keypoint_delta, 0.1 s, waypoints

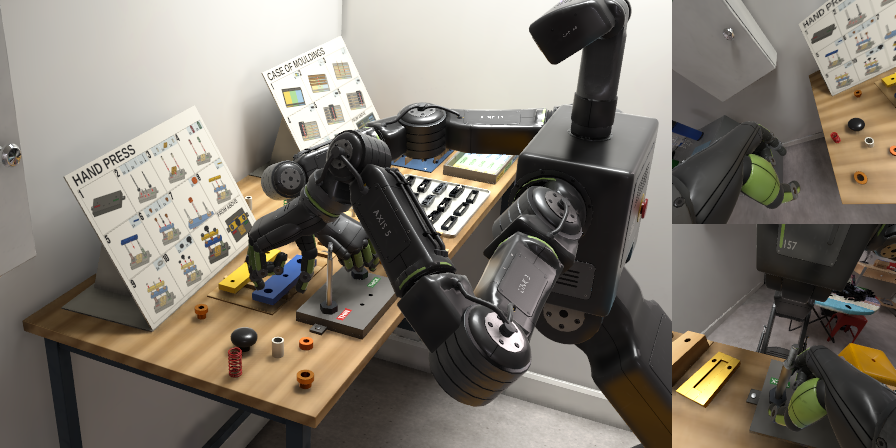R 61 770 1442, 24 91 35, 83 0 -56, 24, tips 16 20 125, 16 73 126, 6 44 74, -10 40 66, -21 39 60. L -64 598 1054, 0 100 1, 99 0 -10, 26, tips 15 -18 124, 15 -75 125, 6 -43 74, -10 -40 66, -22 -39 60. Base. Camera 828, 1 43 90, 100 -2 0

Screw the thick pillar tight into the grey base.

R496520503506499500508500487t500500500i500499500m500500500r499500500l499501501 L501500501494499499503499498t500501500i500500500m500500500r500500500l500500500 B500500500
